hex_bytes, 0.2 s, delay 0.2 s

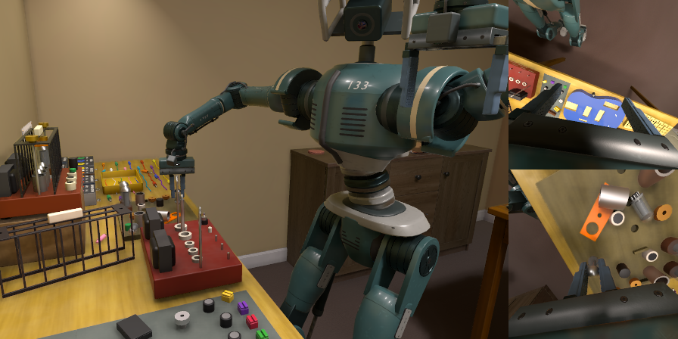R -245 382 1136, 0 100 0, -97 0 -26, 20. L 273 28 519, 0 100 0, 56 0 -83, 110. Base. Camera 437, 1 25 97, 100 -2 0

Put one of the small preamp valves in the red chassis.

9BC72F6B9800800800FFF800800800800800800000800800800
